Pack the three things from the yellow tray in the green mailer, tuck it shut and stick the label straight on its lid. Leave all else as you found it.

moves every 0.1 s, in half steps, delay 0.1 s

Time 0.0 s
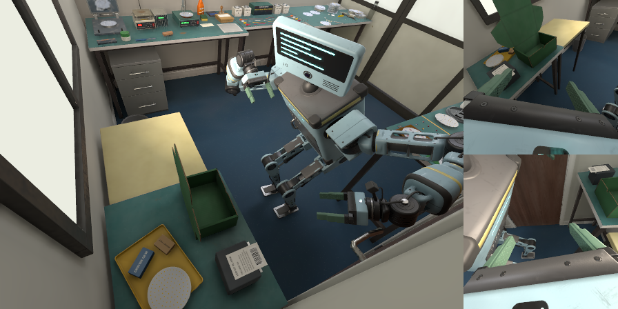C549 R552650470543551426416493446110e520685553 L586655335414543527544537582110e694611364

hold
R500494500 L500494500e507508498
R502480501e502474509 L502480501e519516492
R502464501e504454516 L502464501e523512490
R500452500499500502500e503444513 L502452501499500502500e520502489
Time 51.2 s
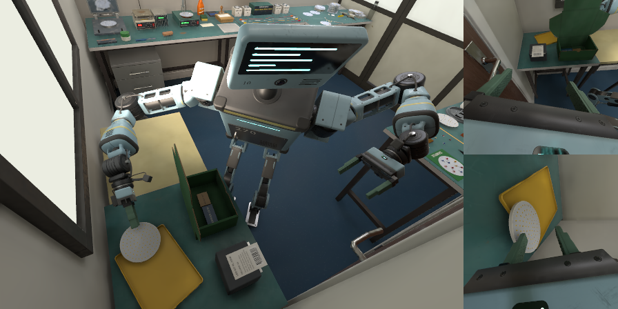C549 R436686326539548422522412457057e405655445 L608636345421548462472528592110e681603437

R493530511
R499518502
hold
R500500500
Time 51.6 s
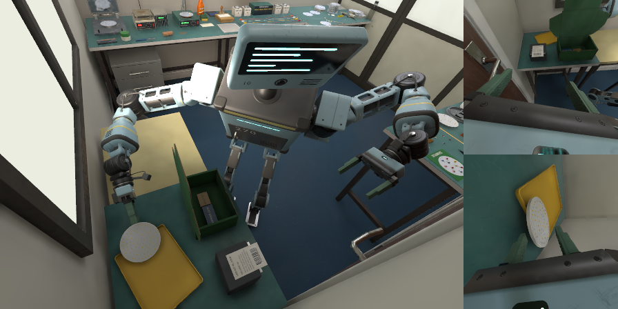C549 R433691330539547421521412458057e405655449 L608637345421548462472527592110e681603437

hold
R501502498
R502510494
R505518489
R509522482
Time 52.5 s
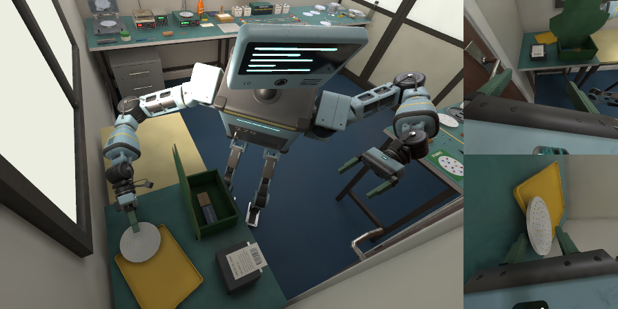C549 R436696324540547421521412458057e407660444 L608637345421548462472527592110e681603437

R503486495500500500473
R501480496
R501480498
R501488498
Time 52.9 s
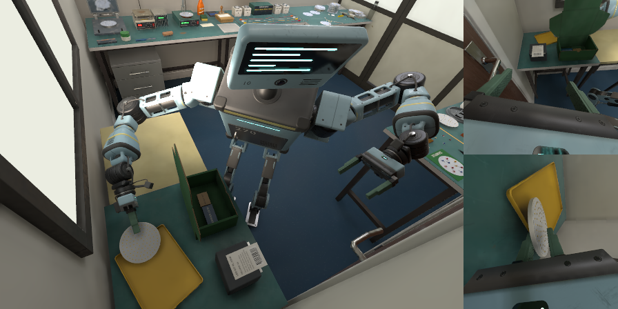C549 R436693323540547421521412458026e407660442 L608637345421548462472527592110e681603437

hold
hold
R500500500500500500474
Re498492499
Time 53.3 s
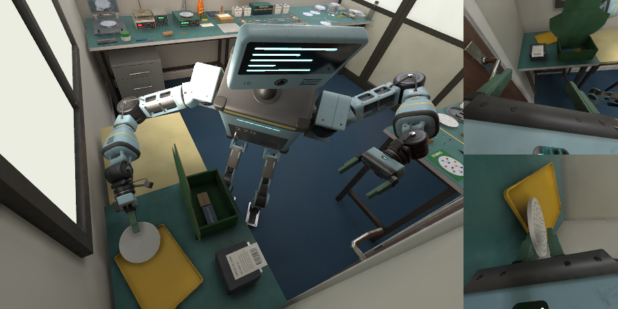C549 R437692323540547421521412458026e407659442 L608637345421548462472527592110e681603437

hold
hold
hold
hold
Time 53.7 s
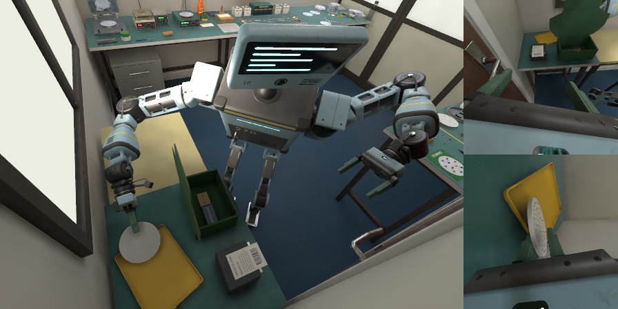C549 R437692323540547421521412458012e406658442 L608637345421548462472528592110e681603437

hold
hold
hold
hold
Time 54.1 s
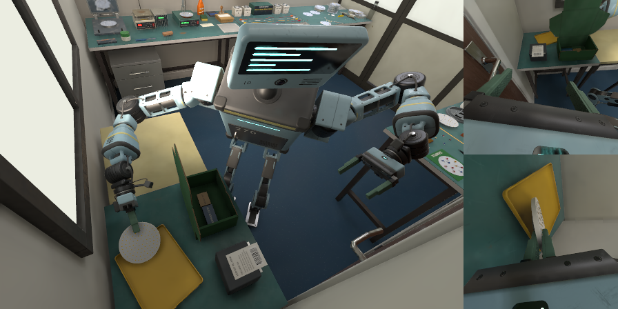C549 R437692322540546421521411459007e406658442 L608637345421548462472527592110e681603437

R499502502
R499494502
R499482502
R498462499
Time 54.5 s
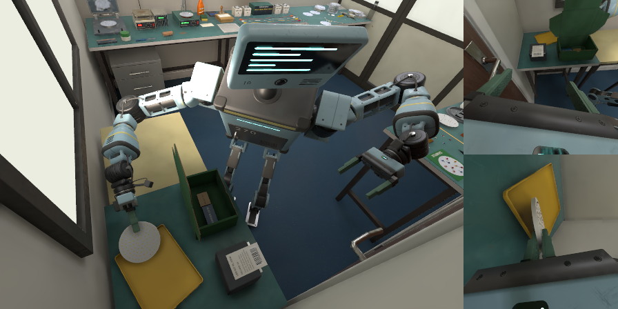C549 R437691323540547421521412458007e406658442 L608637345421548462472527592110e681603437

R498448501
R495442511
R491440520498500499500
R488440532
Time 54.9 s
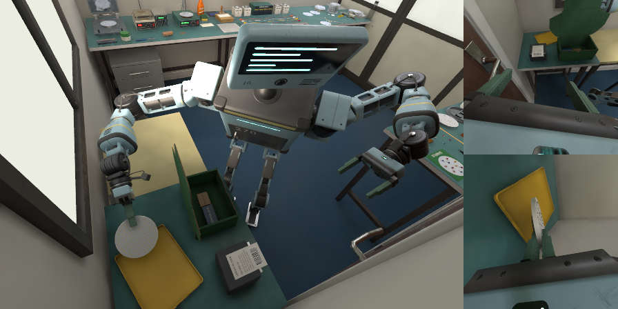C549 R436680324540547421521412458007e405654444 L608637345421548462472527592110e681603437

R484446537
R486460529
R491476518
R498490508
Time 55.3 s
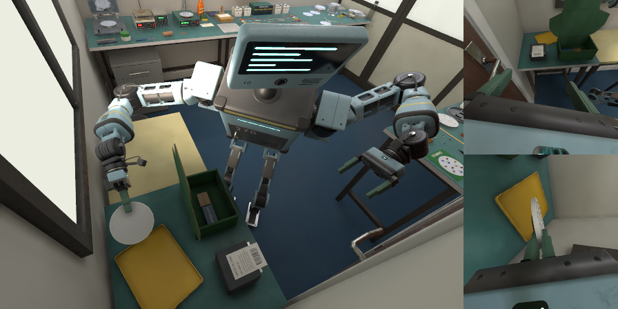C549 R433670331540547421521412458007e404648451 L608637345421548462472528592110e681603437

hold
R500500500
hold
B499500499
B493499491
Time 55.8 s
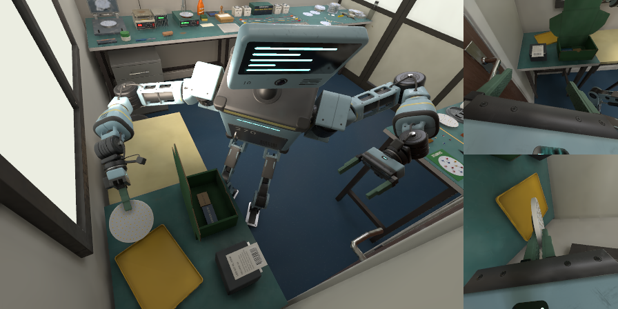C549 R433670332540547421521412458007e403647452 L608637345421548462472527592110e681603437

B483498477
B471498461
B460497448
B453497438
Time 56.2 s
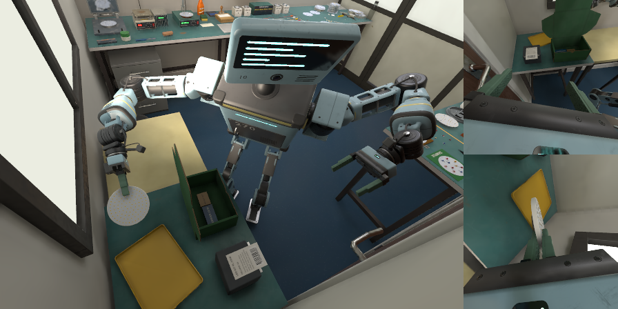C549 R425670350533547418517412456007e405647468 L600637348418548469480527594110e681603435

B449497431
B447497429
B449497432
B455498439
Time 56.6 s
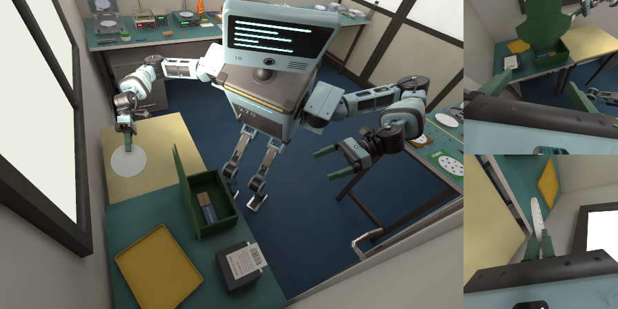C549 R413670400516547413508412454007e417647517 L585637363414548486500527596110e681603431

B463498450
B473498464
B485499479
hold
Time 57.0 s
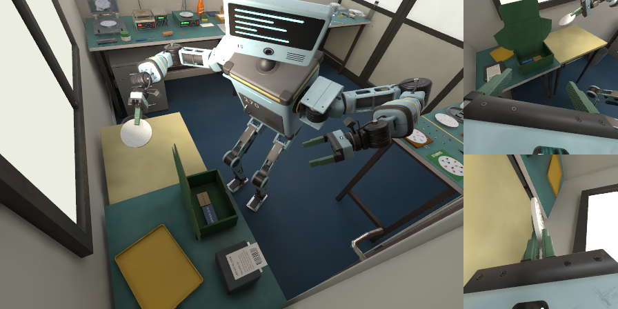C549 R412669434504547412502412453007e434647553 L577636373412548498513528595110e681603427

hold
hold
hold
hold
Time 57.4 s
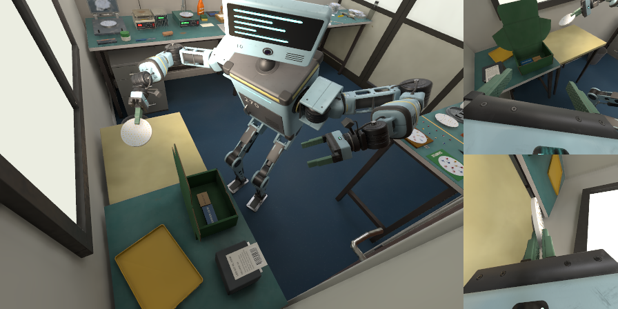C549 R411670434503547412502412453007e435647556 L576637373412548498513527595110e681603426

hold
hold
R512498495500498500500
R529494491502498501500
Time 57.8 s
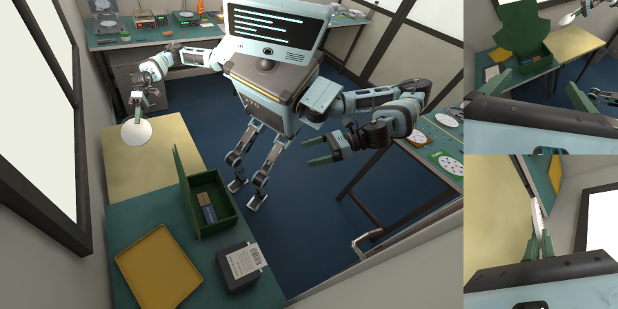C549 R412670434503547412502412453007e435647556 L576637373412548498513527595110e681603426

R556490484506494502500
R579484475506492502500
R595482469508490500500
R601482468508488500500
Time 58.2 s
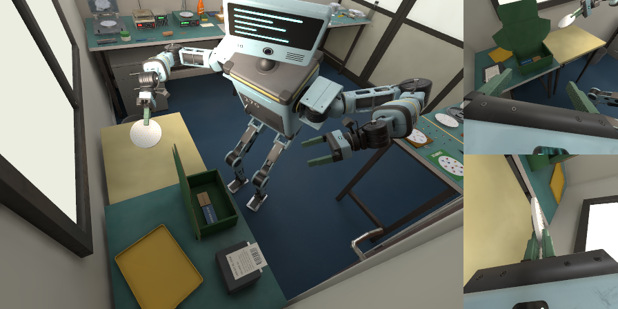C549 R425667430507550414505414450007e434647554 L576637373412548498513528595110e681603426

R604480467508488502500
R606480467510488503500
R605480469510488501500e483502431
R606480467510486501500
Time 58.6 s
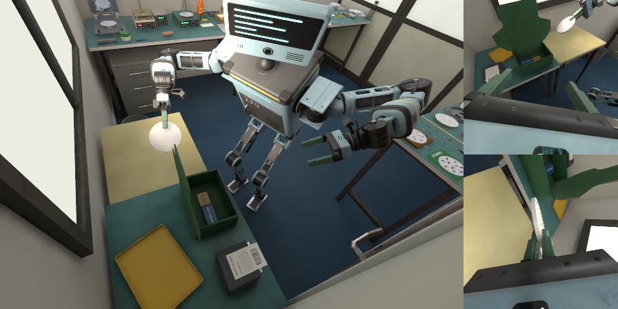C549 R448663423513557419510418444007e431649544 L576637373412548498513528595110e681603426

R604480467510486503500
R599480462512484503500
R578480448514482504500
R550482436515480504500
